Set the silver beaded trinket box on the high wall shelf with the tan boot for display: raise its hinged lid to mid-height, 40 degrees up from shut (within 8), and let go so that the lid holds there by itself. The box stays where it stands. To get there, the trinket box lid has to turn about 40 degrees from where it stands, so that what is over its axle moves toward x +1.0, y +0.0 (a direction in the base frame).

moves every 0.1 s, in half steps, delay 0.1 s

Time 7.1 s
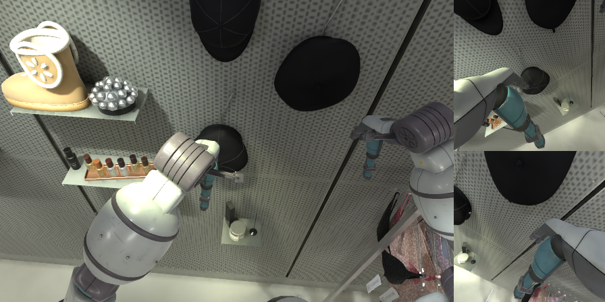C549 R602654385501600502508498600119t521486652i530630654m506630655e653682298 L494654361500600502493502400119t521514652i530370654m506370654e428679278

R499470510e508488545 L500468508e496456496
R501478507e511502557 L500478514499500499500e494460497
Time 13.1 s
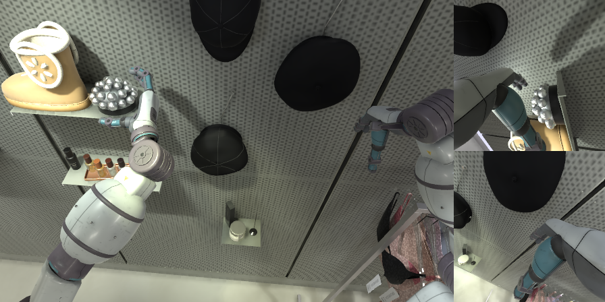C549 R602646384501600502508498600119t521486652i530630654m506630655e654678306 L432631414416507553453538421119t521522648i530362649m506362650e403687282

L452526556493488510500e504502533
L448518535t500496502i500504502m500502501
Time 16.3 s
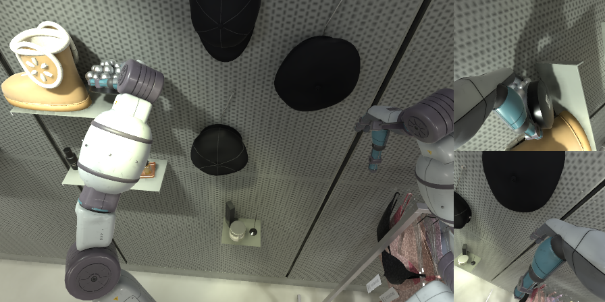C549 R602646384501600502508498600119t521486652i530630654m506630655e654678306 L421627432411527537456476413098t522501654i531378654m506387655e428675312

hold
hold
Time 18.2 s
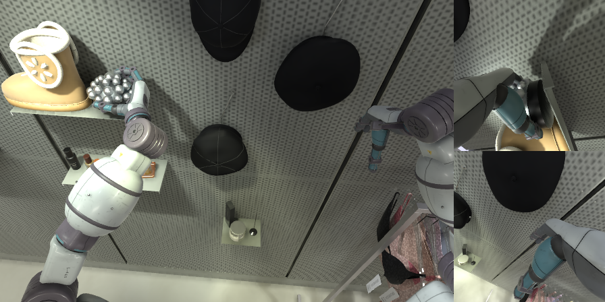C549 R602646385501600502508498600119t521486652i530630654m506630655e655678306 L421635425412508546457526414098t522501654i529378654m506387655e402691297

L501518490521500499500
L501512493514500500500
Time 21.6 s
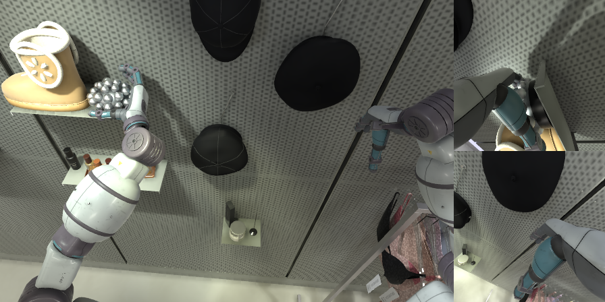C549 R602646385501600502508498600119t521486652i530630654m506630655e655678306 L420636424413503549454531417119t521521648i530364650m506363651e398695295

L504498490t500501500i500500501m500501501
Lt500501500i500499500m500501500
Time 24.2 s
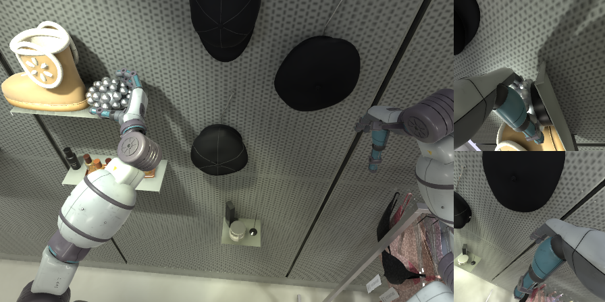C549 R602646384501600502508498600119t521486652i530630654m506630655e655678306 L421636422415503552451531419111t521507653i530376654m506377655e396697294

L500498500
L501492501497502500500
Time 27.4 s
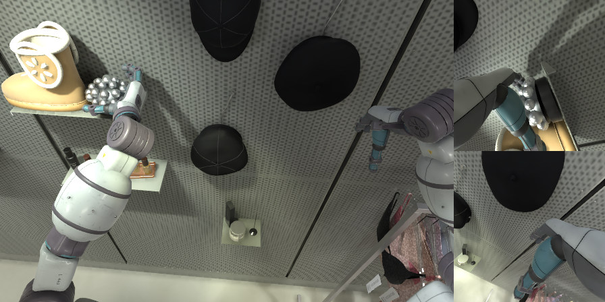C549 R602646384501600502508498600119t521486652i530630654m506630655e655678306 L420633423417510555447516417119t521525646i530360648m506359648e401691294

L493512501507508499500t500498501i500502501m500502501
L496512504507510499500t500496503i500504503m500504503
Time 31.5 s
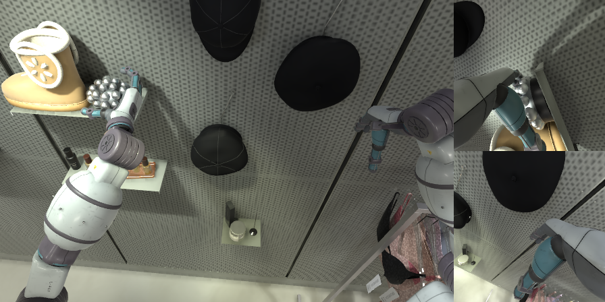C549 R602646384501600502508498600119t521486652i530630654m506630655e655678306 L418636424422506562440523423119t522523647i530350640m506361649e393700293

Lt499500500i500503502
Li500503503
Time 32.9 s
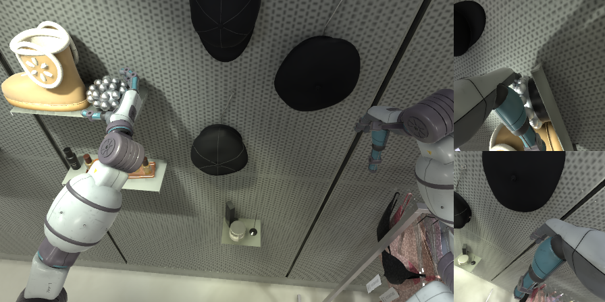C549 R602646384501600502508498600119t521486652i530630654m506630655e655678306 L417637424422505563441528424119t521523647i530361648m506361649e392703293

Lt500493502i500505501m500503500
L501500501503500500500t501500500i500502501m500501501
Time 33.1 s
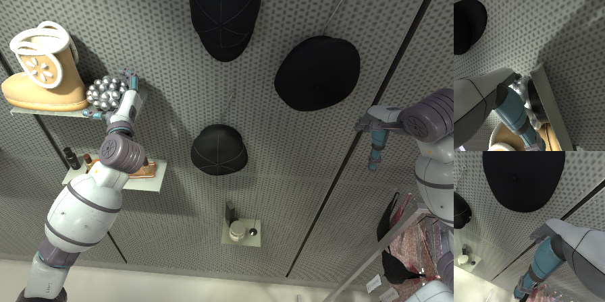C549 R602646384501600502508498600119t521486652i530630654m506630655e654678306 L418637424422504563441531425119t521520648i529363649m506363650e391704293

L503498500t500499500i500499500m500499500
Lt500495502i500502501m500501501
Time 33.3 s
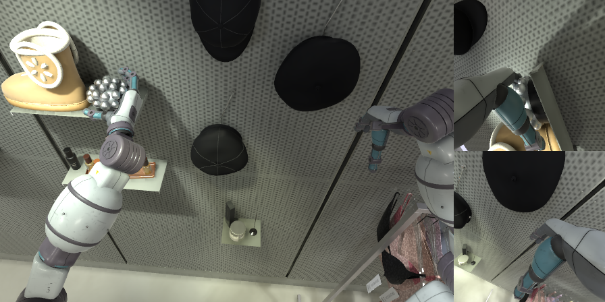C549 R602646384501600502508498600119t521486652i530630654m506630655e654678306 L418637424422504563441531425119t522518649i529365650m506364651e391704294

Lt500501500i501499500m500501501
Lt500499501i501503502m500505503
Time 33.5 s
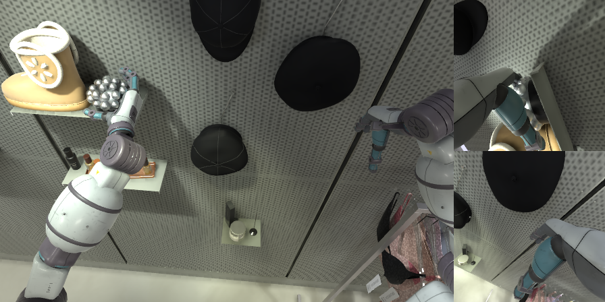C549 R602646384501600502508498600119t521486652i530630654m506630655e654678306 L418637424422504563441531425119t521516650i529365650m506363651e391704294

Lt500497503i500505504m500507504
Lt500492504i500509505m500510503
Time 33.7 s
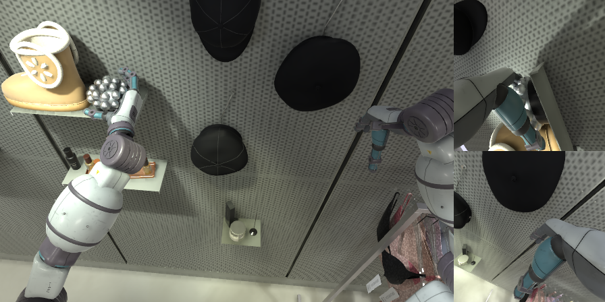C549 R602646384501600502508498600119t521486652i530630654m506630655e654678306 L418637424422504563441531425119t521517650i530365651m506366653e391704294

Lt500490503i500499499m500505501
Lt500496501m500505500
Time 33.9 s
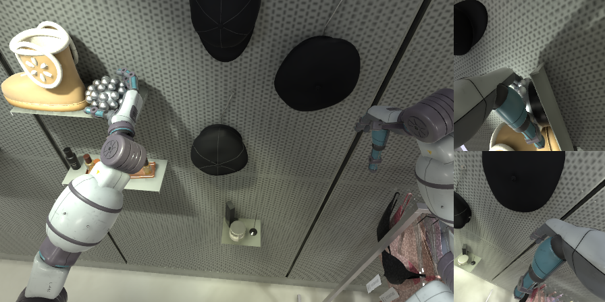C549 R602646384501600502508498600119t521486652i530630654m506630655e654678306 L418637424422503563441531426119t521512652i530368653m506372655e391704294

Lt500502500i500500499m500500499
Lt500494502i500511504m500503501
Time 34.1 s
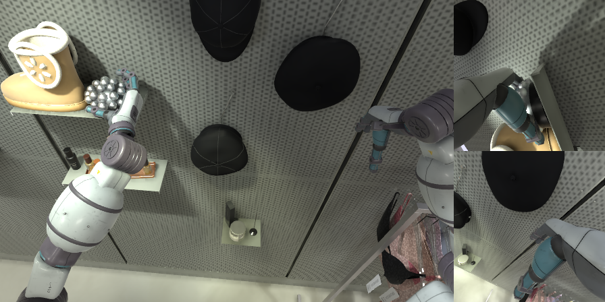C549 R602646384501600502508498600119t521486652i530630654m506630655e654678306 L419637424422503563441531426119t522510653i530368652m506374654e391704294

Lt500481504i500517505m500506501
Lt501472505i500518505m500508501
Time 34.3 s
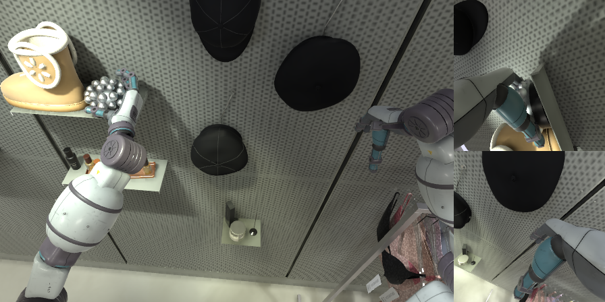C549 R602646384501600502508498600119t521486652i530630654m506630655e654678306 L418637424422504563441532426119t521512652i529371654m506375655e391704294

hold
Lt500474504i500521505m500507500
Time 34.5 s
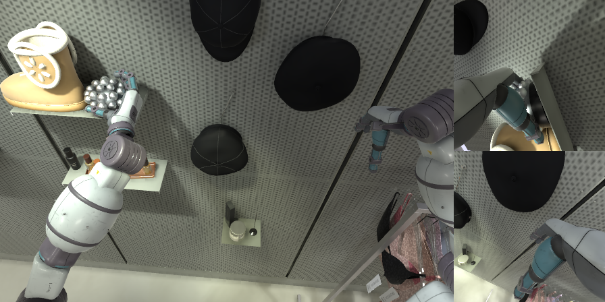C549 R602646384501600502508498600119t521486652i530630654m506630655e654678306 L418637424422504563441532426111t521507654i529371654m506381655e391704294

hold
Lm500503500
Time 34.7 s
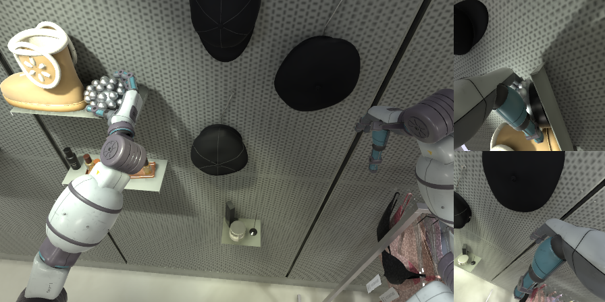C549 R602646384501600502508498600119t521486652i530630654m506630655e654678306 L418637424422504563441532426108t521506654i529371654m506384655e391704294

Lt502477503i500520504
Lt502479503i500519504
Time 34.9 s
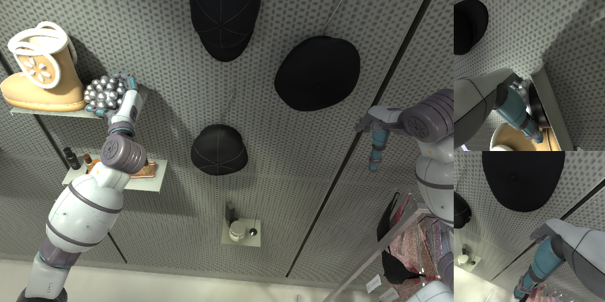C549 R602646384501600502508498600119t521486652i530630654m506630655e654678306 L418637424422504563441532426108t520506654i530371654m506386655e391704294

L496500501t502477504i500520505
L496496501496498501500t501475504
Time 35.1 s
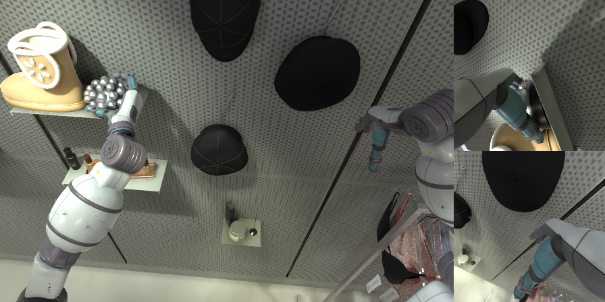C549 R602646384501600502508498600119t521486652i530630654m506630655e654678306 L418636424422504563441532426109t521508653i530372654m506386655e391704294

L496490501490498504500
L500484503484500507500
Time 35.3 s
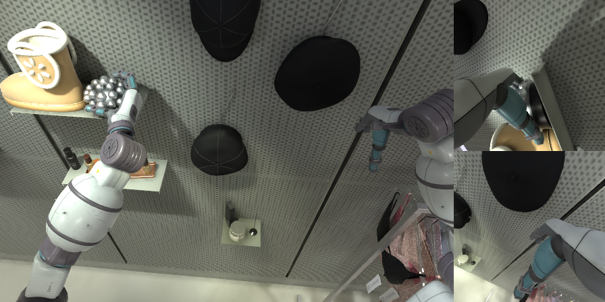C549 R602646384501600502508498600119t521486652i530630654m506630655e654678306 L418636424422504562442531425109t521508653i530372654m506386655e391703294

L500480506477500508500
L503478508472500508500
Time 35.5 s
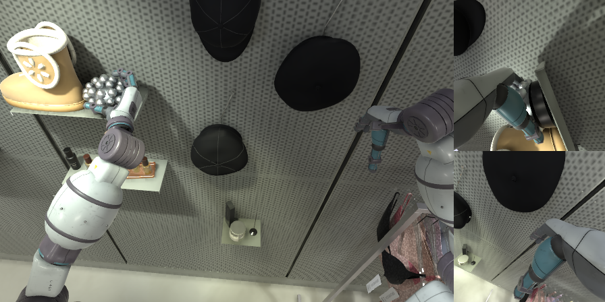C549 R602646384501600502508498600119t521486652i530630654m506630655e654678306 L418634425422506562441524423107t521506654i531373654m506386655e393701294

L504482507476500507500
L504490504487500504500i498519504
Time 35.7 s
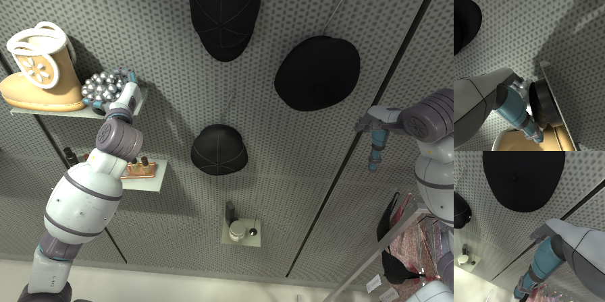C549 R602646384501600502508498600119t521486652i530630654m506630655e654678306 L418632426422510561440514421107t521506654i531373654m506386655e397696294

hold
hold
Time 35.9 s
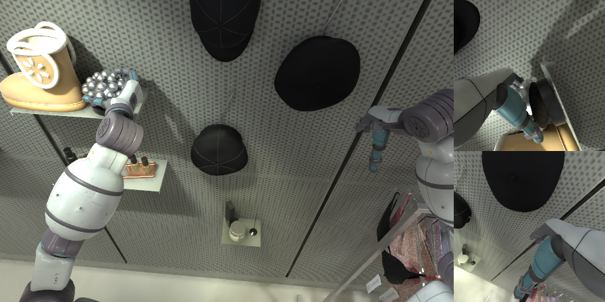C549 R602646384501600502508498600119t521486652i530630654m506630655e654678306 L419632426421511561440511421106t521506654i531374655m506386655e400693295

Lt503476503
hold
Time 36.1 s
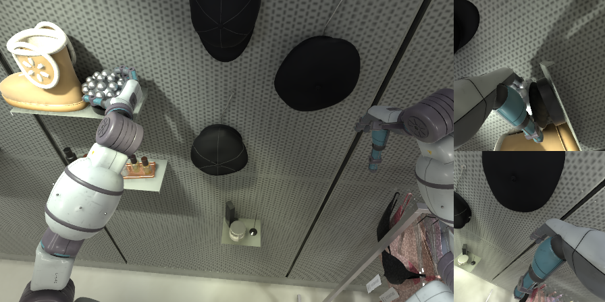C549 R602646384501600502508498600119t521486652i530630654m506630655e654678306 L418632426421511561440511421105t521505654i531374655m506386655e400693295

hold
L506496503493498501500t501478501i498520502m500503499
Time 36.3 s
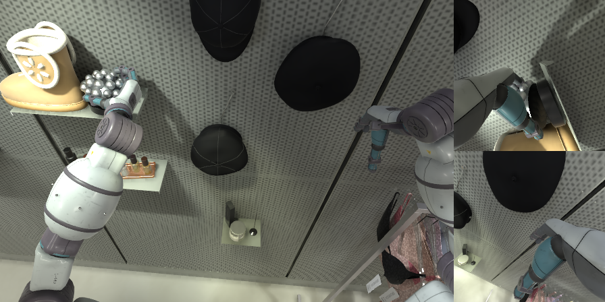C549 R602646384501600502508498600119t521486652i530630654m506630655e654678306 L418632426421511561440511421100t522501655i530376655m506386655e400693295

L507492507487496504500
L511488511480494506500
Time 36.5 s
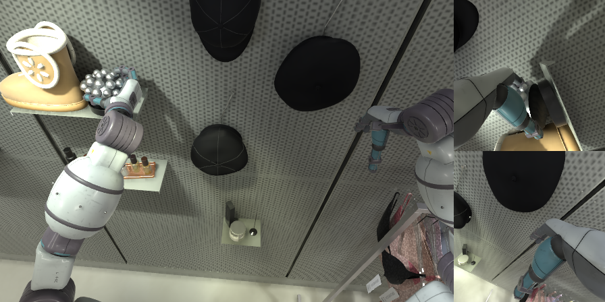C549 R602646384501600502508498600119t521486652i530630654m506630655e655678306 L418631426421513560441508420097t522501655i530379656m506387655e401692295

L514488514473490507500t501477501
L517486517470490507500
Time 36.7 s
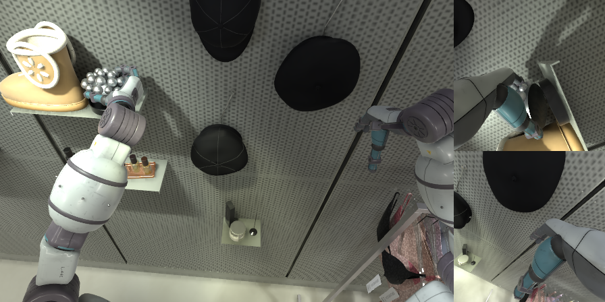C549 R602646384501600502508498600119t521486652i530630654m506630655e654678306 L419630427419515557443501418097t522501655i529380655m506387654e405688297

L518486518470490507500
L514488517472490506500
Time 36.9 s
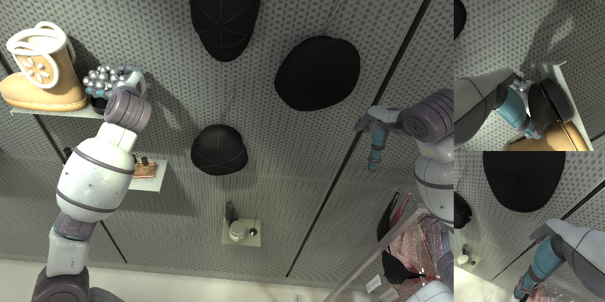C549 R602646384501600502508498600119t521486652i530630654m506630655e654678306 L421629429417519552446490417096t522500655i529380655m506387654e412683300

L511490517475490506500
L507494513480492503500e548480540
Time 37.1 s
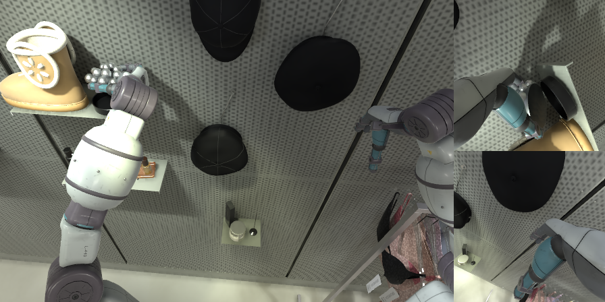C549 R602646384501600502508498600119t521486652i530630654m506630655e654678306 L422628430414523547449480416096t522500655i529380655m506387654e419678304

L504496507486494503500e530492533
L500498503
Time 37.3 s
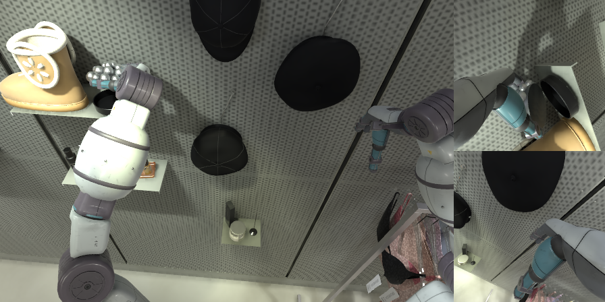C549 R602646384501600502508498600119t521486652i530630654m506630655e654678306 L423627431413525543451474416096t522500655i529380655m506387654e425676308

Lt500479502i500515502
hold
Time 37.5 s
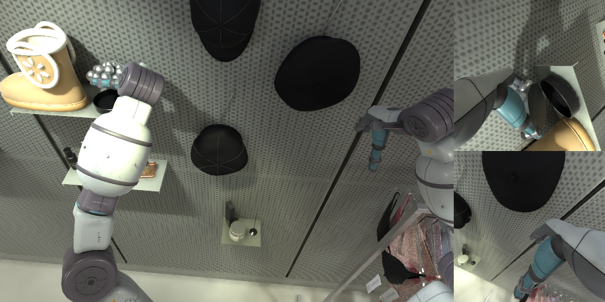C549 R602646385501600502508498600119t521486652i530630654m506630655e655678306 L423628432413525542452472417096t521500655i529380655m506387654e427675310

hold
hold
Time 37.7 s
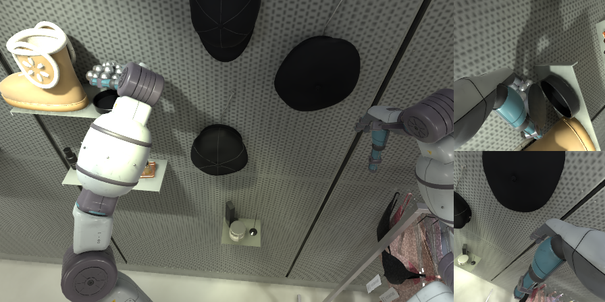C549 R602646384501600502508498600119t521486652i530630654m506630655e655678306 L423627432412525542452472417096t521500655i530380655m506387654e427675310

hold
L500500503
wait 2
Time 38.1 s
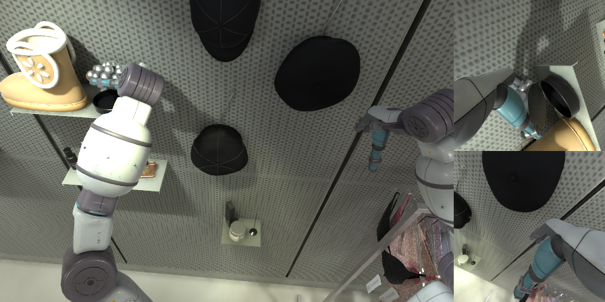C549 R602646384501600502508498600119t521486652i530630654m506630655e655678306 L423627432412525542452472416096t521500655i530380655m506387654e427675310

hold
L499502496504500499500
L497504494510500499500
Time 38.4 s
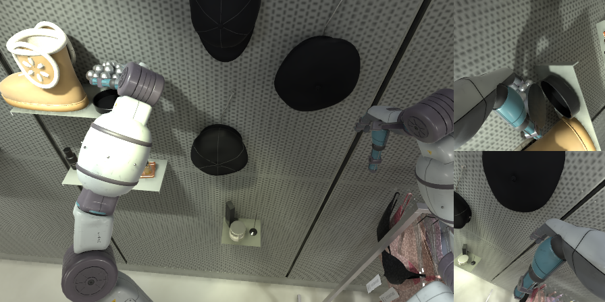C549 R602646384501600502508498600119t521486652i530630654m506630655e655678306 L423627432412525542453472416096t521500655i530380655m506387654e427675310

L496504493511500497500
L497506494510502496500
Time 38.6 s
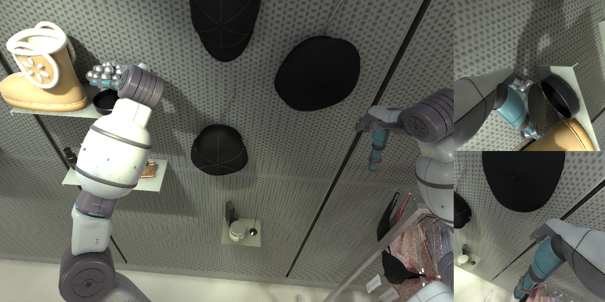C549 R602646385501600502508498600119t521486652i530630654m506630655e655678306 L423628431412523542453475416096t520500655i530380655m506387654e425676309

L499504496
L499502499503500500500t504479502m500503501
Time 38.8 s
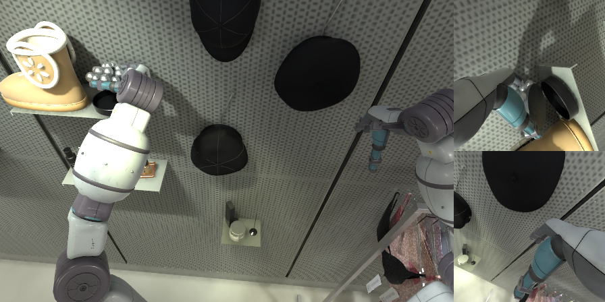C549 R602646384501600502508498600119t521486652i530630654m506630655e655678306 L423628431413523544452479415096t520500655i530380655m506387654e422677307

hold
hold
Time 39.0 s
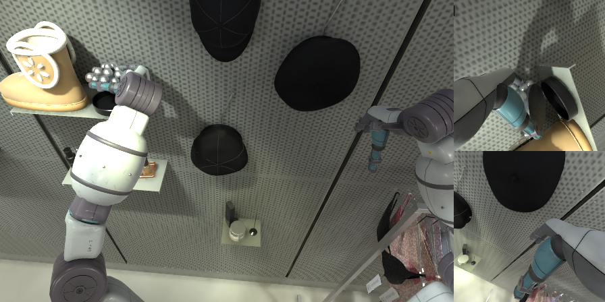C549 R602646384501600502508498600119t521486652i530630654m506630655e655678306 L422628430413522544452480415096t520500655i530380655m506387654e422677307

Lt502484501i499511501m500502500
Lt500495501i500504501m500501500
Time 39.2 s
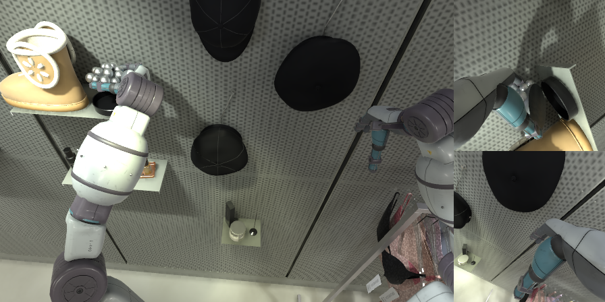C549 R602646384501600502508498600119t521486652i530630654m506630655e655678306 L422628431413522544452480415096t521500655i530380655m506387655e422677307

Lt499500500i500499500m500499500
Lt499501500
Lm500498500
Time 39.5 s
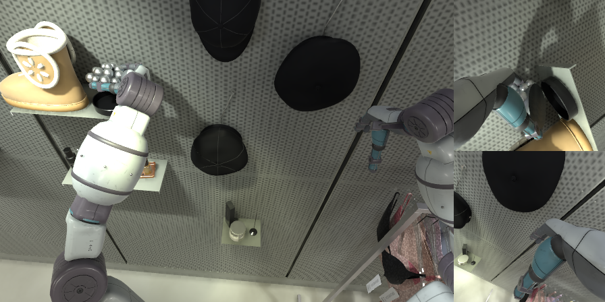C549 R602646384501600502508498600119t521486652i530630654m506630655e655678306 L422628431413522544452480415098t521501655i530379655m506387655e422677307

Lt500501500i500499500
Lt500502500i500497500m500496500
Lt500508498i500493499m500491500
Lt501513496i500491498m500488499
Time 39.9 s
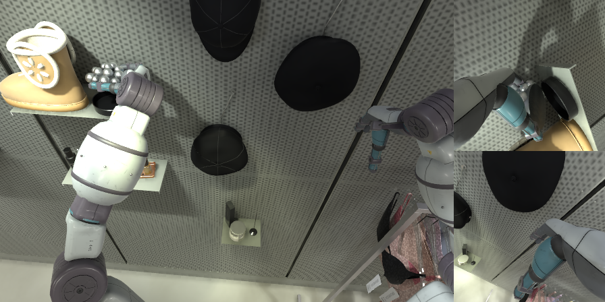C549 R602646384501600502508498600119t521486652i530630654m506630655e655678306 L422628431413522544452480415103t520504655i530376655m506385655e422677307

Li500493497m500488499
Lt501506498i500498499
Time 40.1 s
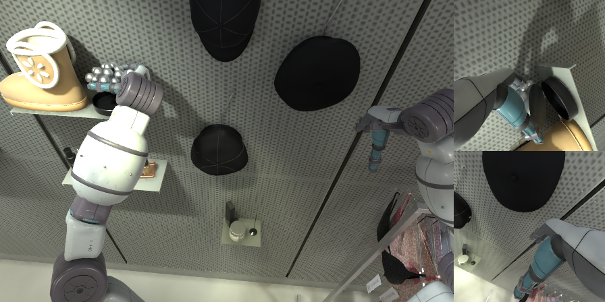C549 R602646384501600502508498600119t521486652i530630654m506630655e655678306 L422628431413522544452480415116t521510653i530370654m506377655e422677307

Lt501500500i499500500
Lt500498501i500499500
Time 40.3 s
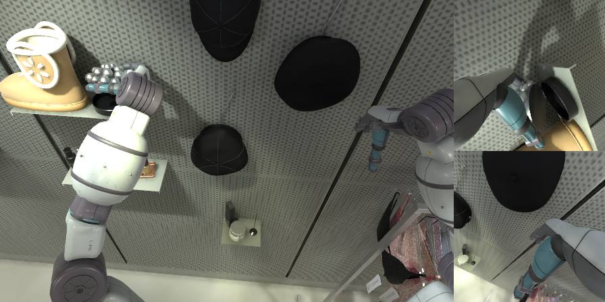C549 R602646384501600502508498600119t521486652i530630654m506630655e655678306 L422628431413522544452480415119t521516651i530371654m505371654e422677307

Li500498499
L499500499i501500500
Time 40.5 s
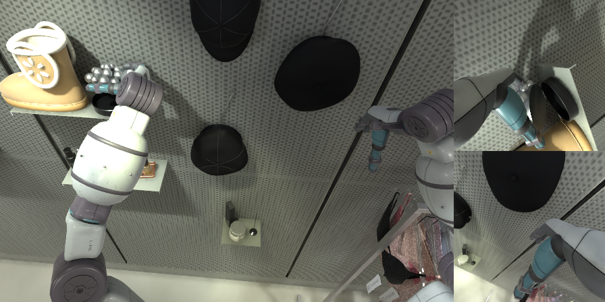C549 R602646384501600502508498600119t521486652i530630654m506630655e655678306 L422628431413522544452480415119t522515651i530370654m506371654e422677307

L497500497i500501500
L499500496i500501500
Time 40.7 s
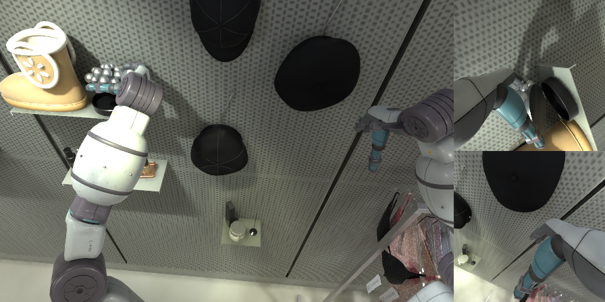C549 R602646384501600502508498600119t521486652i530630654m506630655e655678306 L422628430413522544452480415119t521514652i530370653m506370654e422677307

L511498492501500499500
L526494486i500499500
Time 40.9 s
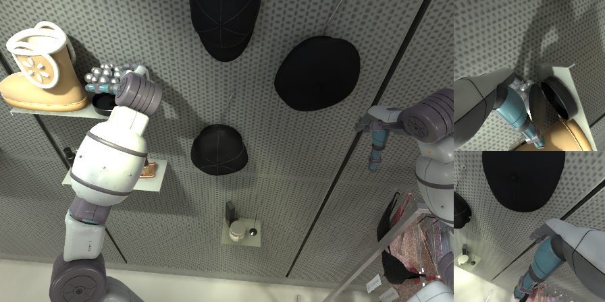C549 R602646384501600502508498600119t521486652i530630654m506630655e655678306 L422628430413522544452480415119t521514652i530371654m506370654e421677306

L543492475504500499500
L554492463508500497500
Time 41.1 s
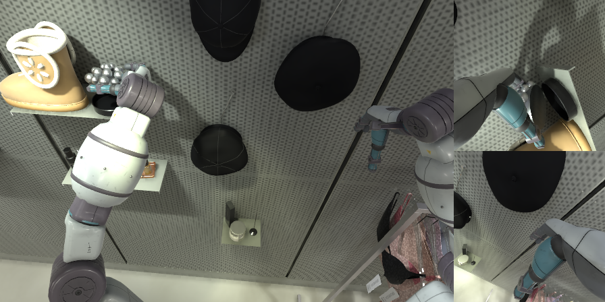C549 R602646385501600502508498600119t521486652i530630654m506630655e655678306 L424628429413523544452481414119t521514652i530371653m506370654e422677305

L551496441514500497500
L541502420516500496500
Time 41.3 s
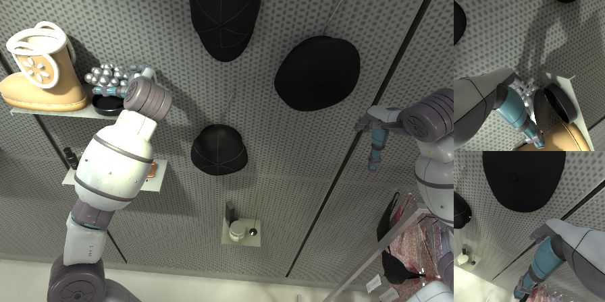C549 R602646385501600502508498600119t521486652i530630654m506630655e655678306 L430627425413522545452484414119t521514652i530370653m506370654e422676303

L524510405517500494500
L512512401518500493500e446530438
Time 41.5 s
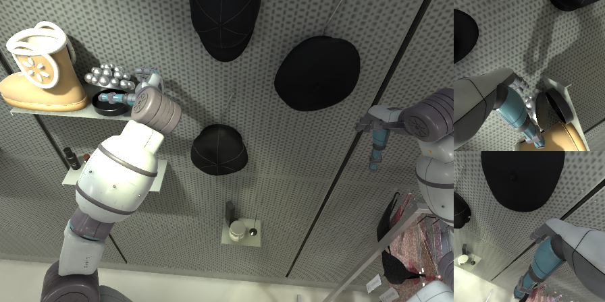C549 R603646385501600502508498600119t521486652i530630654m506630655e655678306 L435627418413520546452489413119t521514652i530370654m506370654e418677297

L507514402518500493500e446534443
L509516410517500494500
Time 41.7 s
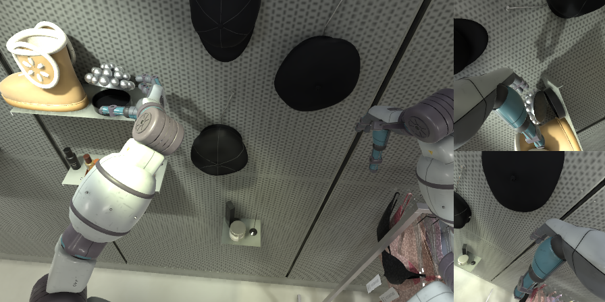C549 R602646384501600502508498600119t521486652i530630654m506630655e655678306 L437628407414518547451497413119t521514652i530370654m506370654e412679290

L512510427516500496500
L512508446510498496500
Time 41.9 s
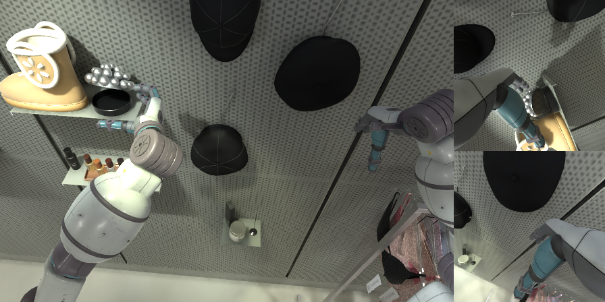C549 R601646384501600502508498600119t521486652i530630654m506630655e655678306 L437630397414516549451504413119t521514652i530370654m506370654e407683284

L507504473
L503500492
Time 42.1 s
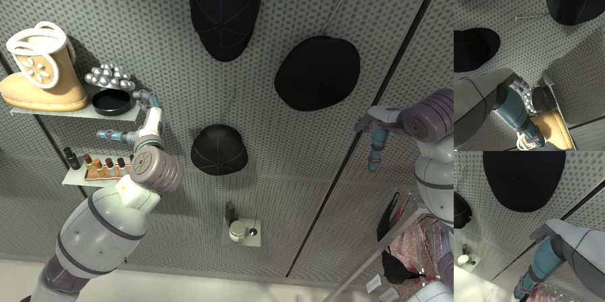C549 R602646384501600502508498600119t521486652i530630654m506630655e655678306 L438631391414515550451508413119t521514652i530370654m506370654e404685280

L500502503
L499502504500500500500
